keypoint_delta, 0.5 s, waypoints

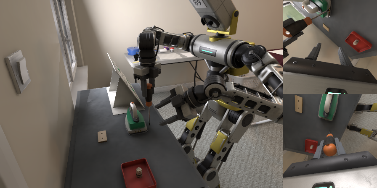R 14 331 705, 0 100 0, 71 0 71, 32. L 55 359 574, -75 60 28, 16 58 -80, 57. Base. Camera 574, -2 43 90, 100 4 0

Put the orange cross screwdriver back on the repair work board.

R500500500523499523478499477 L489484525483481530558525546 B500500500
